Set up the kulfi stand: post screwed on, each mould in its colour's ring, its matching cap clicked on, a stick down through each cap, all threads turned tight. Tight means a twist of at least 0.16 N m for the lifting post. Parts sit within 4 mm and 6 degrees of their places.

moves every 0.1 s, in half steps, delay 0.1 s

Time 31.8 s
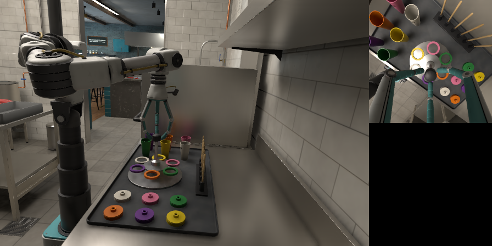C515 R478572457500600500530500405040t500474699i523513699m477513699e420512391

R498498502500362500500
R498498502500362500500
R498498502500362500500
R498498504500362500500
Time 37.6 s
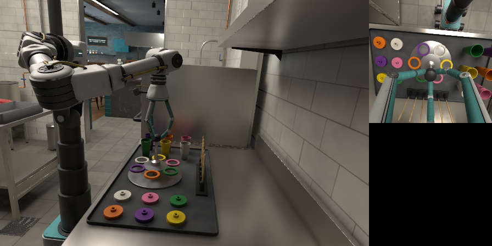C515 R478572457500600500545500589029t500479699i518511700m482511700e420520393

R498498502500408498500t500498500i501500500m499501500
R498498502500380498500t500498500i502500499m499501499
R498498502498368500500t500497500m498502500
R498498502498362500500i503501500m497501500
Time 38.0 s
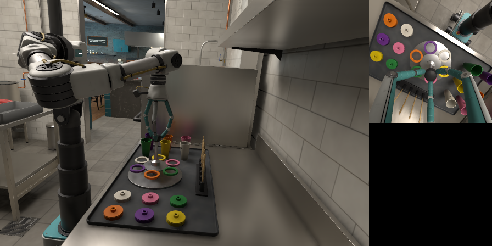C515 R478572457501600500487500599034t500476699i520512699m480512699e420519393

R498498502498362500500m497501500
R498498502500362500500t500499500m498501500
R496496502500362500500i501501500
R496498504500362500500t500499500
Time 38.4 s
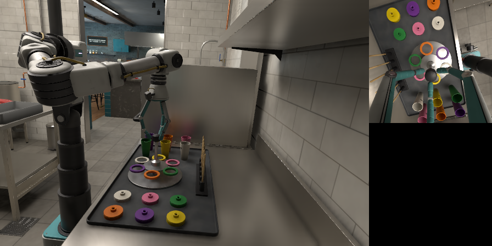C515 R478572457500600500419500559039t500474699i522513699m477513700e420517392

R498498504500362500500
R498498502500362500500
R498496502500362498500t500499501
R498498502500360498500
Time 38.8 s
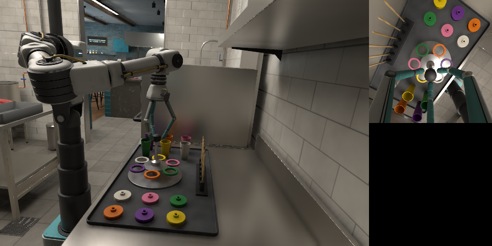C515 R478572457500600500401500483040t500473699i523513699m477513700e420516392

R498498502500360498500
R498498502498362500500
R498496502498362500500e498484494
R498496504498362500500
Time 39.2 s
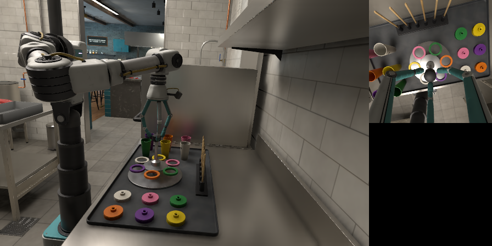C515 R478572457500600500444500417041t500473700i523513699m477513700e420514392

R498498504500362500500
R496498502500362500500
R498498502500362500500
R498496502500362500500
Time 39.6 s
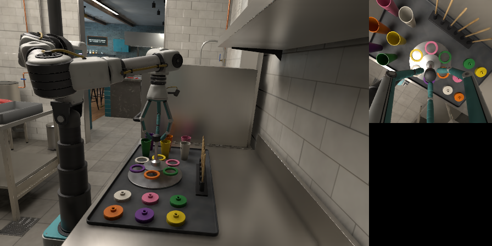C515 R478572457500600500521500402041t500473700i523513699m477513700e420513391

R498496502500362500500
R498498502500362500500
R498498502500362500500
R498498502500362500500
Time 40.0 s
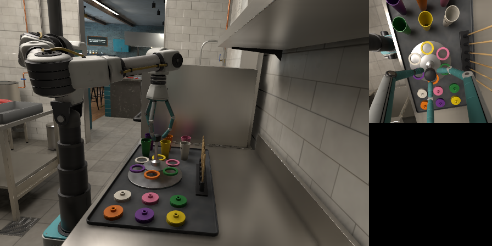C515 R478572457500600500585500447041t500473700i523513699m477513700e420512391

R498498502500362500500
R498498502498360500500
R496498502498368498500
R498496504500406500500
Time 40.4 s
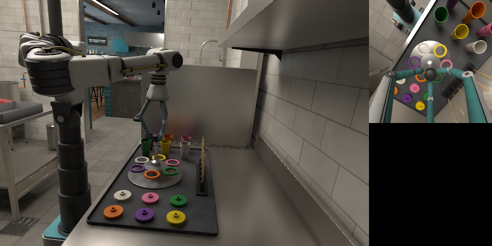C515 R478572457500600500597500524041t500473700i523513699m477513700e420511391

R498496504500450500500
hold
R498498502
hold
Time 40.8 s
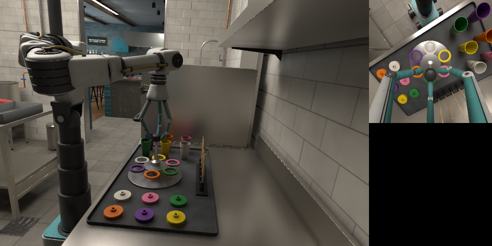C515 R478572457500600500590500544041t500473700i523513699m477513700e420511391

hold
Rt500506500i496498500m504498500
R498498502500504500500
R498498502500508500500t500506500i496498500m504498500
R498498502500518500500t500506500i496497500m504497500
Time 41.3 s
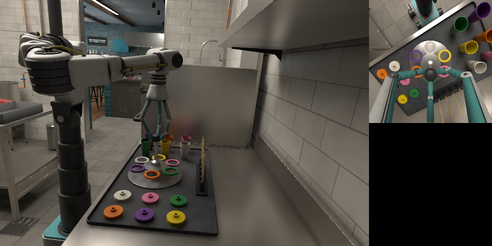C515 R478572457500600500590500543031t500478700i520512699m481511700e420511391

R498498502500552500500t500501499i500499500m504497500e496494496
R498498504500592500500t500503499i499499500m501499500
R498498504500620500500t500509497i490495497m508495497
R498498504500632500500t500516495i481491494m515491494
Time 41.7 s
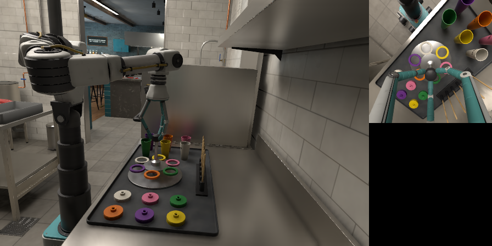C515 R478572457500600500600500501029t500479700i520510700m483510700e420511391

R498498504500636500500t500519493i477489491m520488491
R498496502500638500500t500519494m520488492
R500496502500640500500
R500496502500640500500t500518495
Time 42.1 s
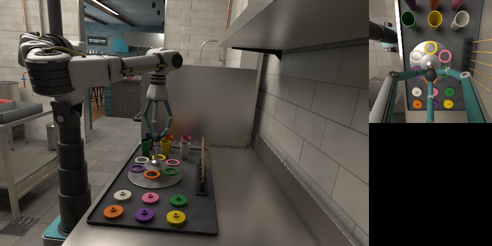C515 R478572457500600500571500430027t500481699i518510699m483510699e420512391

R500496502500640498500
R500496502500638498500
R500496502500638500500
R500496500500638500500
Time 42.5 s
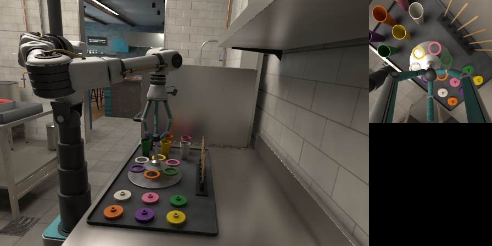C515 R478572457500600500498500400027t500481699i518510699m483509699e420513391

R500496500500638500500
R500496500500638500500
R500496500500640500500e496502498
R498496500500640500500
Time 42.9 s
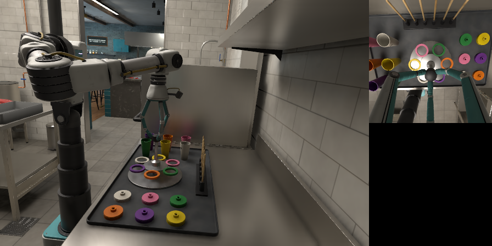C515 R478572457500600501427501432027t500481699i518511699m483509699e420515392

R498496500500640500500
R498496500500638500500
R498496500500638500500i480487492m521488491
R496496500500638500500
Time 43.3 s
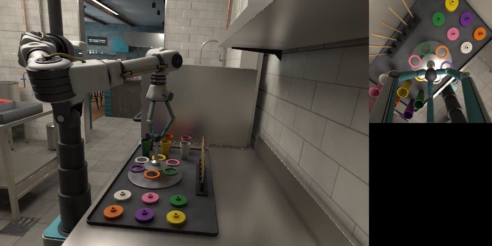C515 R478572457501600501400501505027t500481699i518511699m483510699e419516392

R496496500500638500500
R496496500500638500500
R496496502500638502500
R496496502500638502500
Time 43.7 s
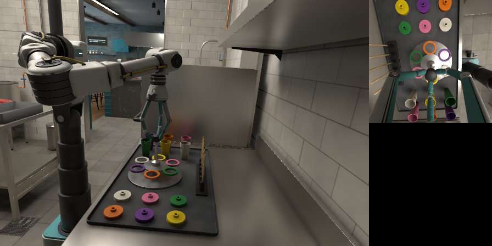C515 R478572457501600500434500575027t500481699i518511699m483510699e419518392

R496496502500640502500
R496496502500640500500e498506500
R496496502500638500500
R496494502500630500500
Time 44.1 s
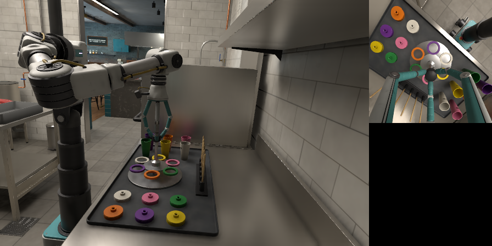C515 R478572457500600500509500600027t500481699i518511699m483510699e420519393

R498494502500594500500
R498494504500552500500
hold
hold
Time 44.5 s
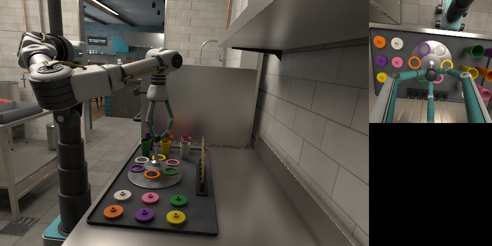C515 R478572457500600500548500588027t500481699i518511699m483510699e420520393

hold
hold
hold
R498496504500494500500t500513496i483491494m516491494
R496498504500482500500t500504499i494497498m505497498
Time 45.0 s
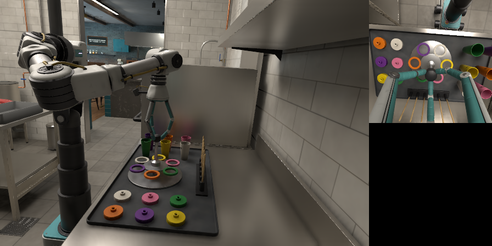C515 R478572457500600500548500588027t500481699i518511699m483510699e420520393

R496498504500444500500t500499500i501500500m500501500
R498498502500406500500t500499500i502500500m499501500
R498498502500376500500t500499500i502500500m500502500
R498498502500364498500t500498500i502501500m499502500
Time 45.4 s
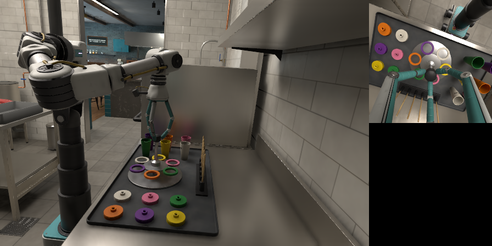C515 R478572457500600500505500600032t500479700i520511699m481511700e420519393

R498498502500360498500t500495500i504502500m496503500
R496498502498360500500t500495500i503502500
R498498502498360500500
R498496502498358500500m499500500
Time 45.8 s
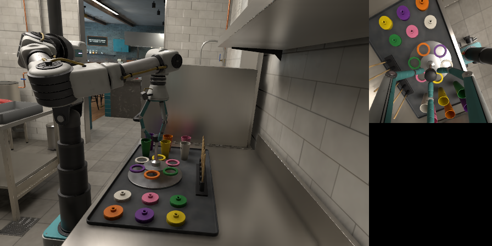C515 R478573457500600500431500573041t500473700i523514699m477514700e420518393

R498496502500358500500
R498498502500358500500
R498498502500360500500e493482490
R498498502500360498500
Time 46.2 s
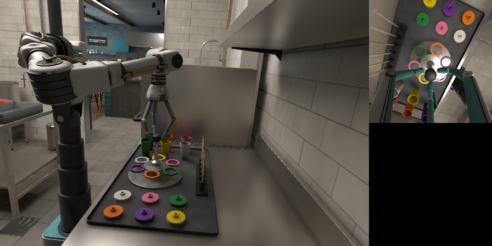C515 R478573457500600500400500499041t500473700i523514699m477513700e420516392

R498496502500360498500
R496498504500358500500
R498498502498358500500
R498498502498358500500
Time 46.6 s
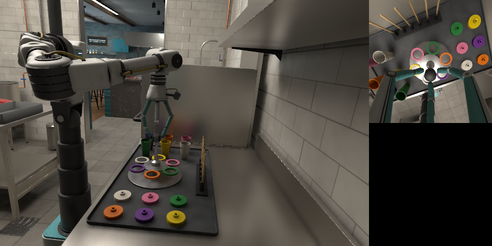C515 R478572457500600500433500426041t500473700i523514699m477513700e420514392

R498496502500358500500
R496496502500360500500
R498498502500360500500
R498498502500360500500
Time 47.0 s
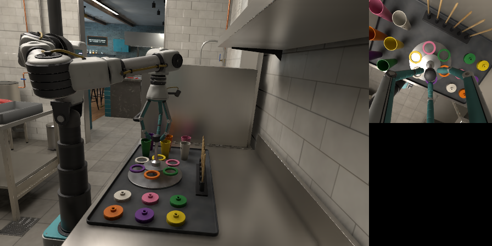C515 R478572457500600500508500400041t500473700i523514699m477513700e420513391

R498498504500358500500
R498496502500358500500
R498498502500358500500
R498498502500358500500
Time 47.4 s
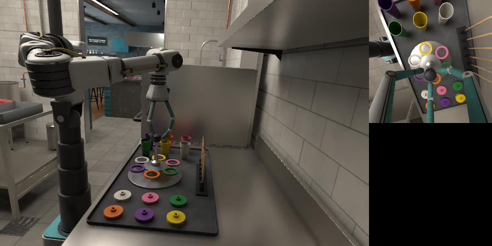C515 R478572457500600500578500438041t500473700i523514699m477513700e420512391

R498498502500360500500
R498498502500366500500
R498496502500404498500
hold
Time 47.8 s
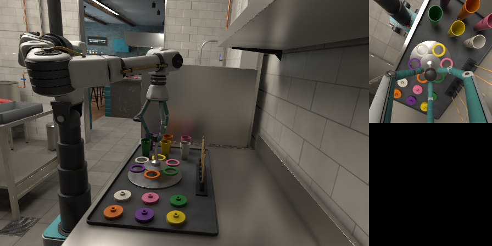C515 R478572457500600500600500508041t500473700i523514699m477513700e420511391

hold
hold
R498498504
hold
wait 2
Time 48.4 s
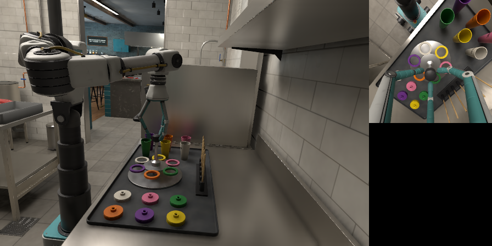C515 R478572457501600501599499516041t500473700i523514699m477513700e419511391

R498500502
hold
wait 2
Rt500503500i498499500m503499500
R496498502498504500500t500506500i496497500m504497500
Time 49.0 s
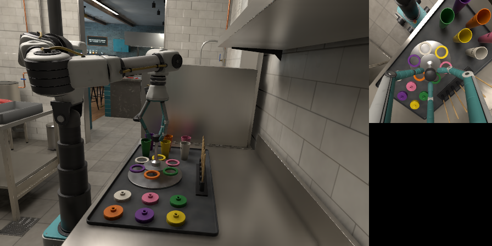C515 R478573457501600501599499516040t500474700i523513699m477513700e419511391

R496498502498508500500m504497500
R498498504500518500500t500505500i496498500m504497500
R498498504500554500500t500506500i496498500m505498500
R498498502500594500500t500501500i499500500m501500500e496498496
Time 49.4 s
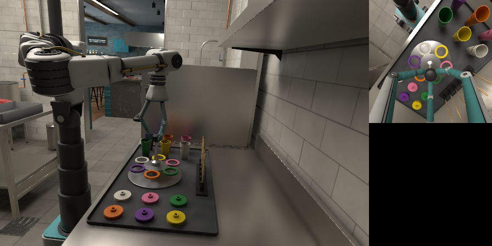C515 R478573457501600500600499504030t500479700i519511700m482511700e420512391

R498498502500622500500t500511496i487493495m513492495
R498498504500636500500t500521492i474486489m525484489
R498496504502640500500t500529489i465481484m533479484
R500496502502642500500m532479484
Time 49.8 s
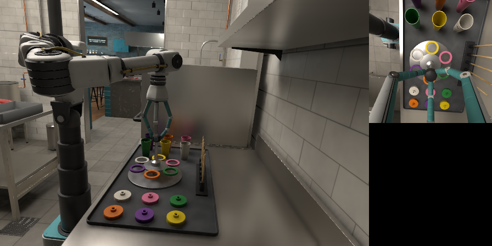C515 R478573457500600500577500436027t500481699i518510699m484510699e420512391

R500496502500642500500t500527489
R500496502500642500500
R500496502500642500500
R500496502500642498500
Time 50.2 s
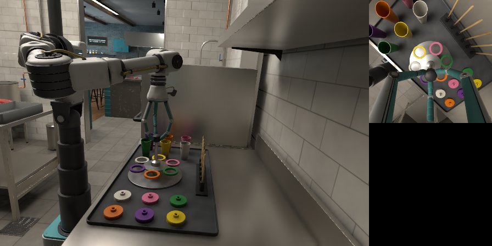C515 R478573457500600500505500400026t500481699i518510699m484510699e420514391

R498496502500640500500
R498496500500640500500
R498496500500642500500e496504498
R498494500500642500500
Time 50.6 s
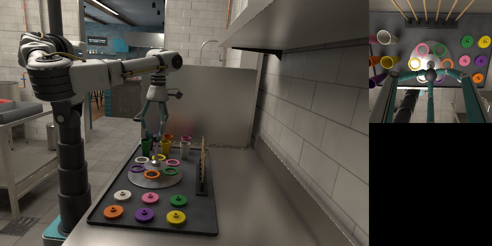C515 R478573457500600500431500428026t500481699i518510699m483510699e420515392

R498494500500642500500
R498496500500642500500
R498496500500642500500
R496494500500636500500
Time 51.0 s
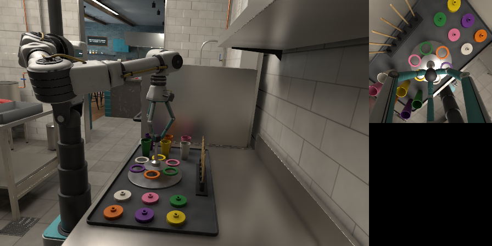C515 R478573457500600500400500502026t500481699i518510699m483510699e420516392

R496494500500610500500
R496494502500580500500
R496494502498558500500
R496494502498548500500t500526490m531478484
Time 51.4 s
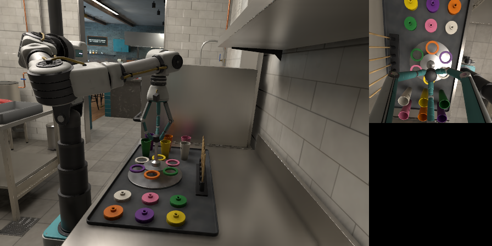C515 R478573457500600501416500554026t500481699i518509699m484511699e420518392

R496494500500546500500
R496494500500544500500i465484484m530476484
R496494500500536500500
R494494500498526500500i464485484m528475484e496494494
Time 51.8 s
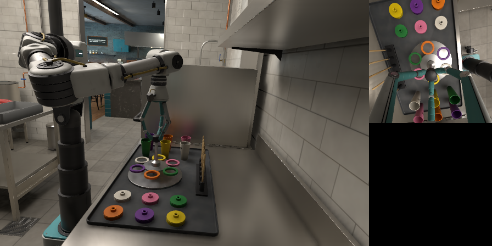C515 R478573457500600501431500573026t500481699i519508699m485511699e420518393

R496498502500500500500
Ri463486484
Ri463487484m527474485
hold
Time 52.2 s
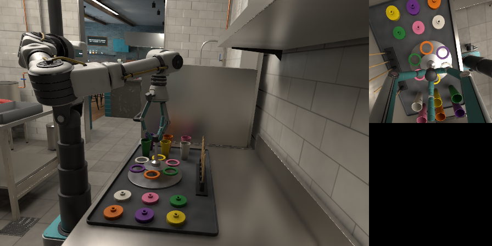C515 R478573457500600501431500573026t500481699i519509699m485511699e420517392

R498496502
Rt500525491i465486486m528478486
Rt500512496i482494494m513488494
R496496502500498500500t500499500i500500501m500499500
Ri501500500m499500500
R498492502t500499500i501501500m499500500
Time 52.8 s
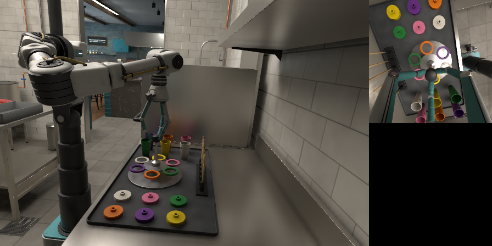C515 R478573457500600501431499572030t500479699i521509700m484512699e420517392

R498482502t500499500i501501500m499501500
R498466502t500497500i502502500m498501500
R501468520500494498500t500491500i507505500m491504500
R507482548500484498500t500486500i511508500m486506500e529484520
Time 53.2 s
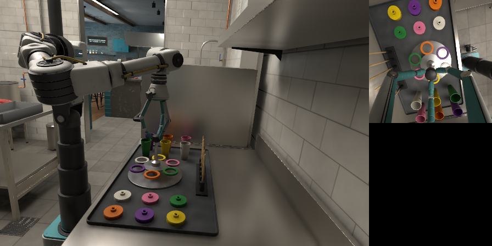C515 R478570457500600501430499572035t500476699i523511699m481513699e421516393

R515502583500474500500t500485500i512508500m485507500e552492543
R522512613498466500500
R527518631500464500500
R526518639500462500500i501501500
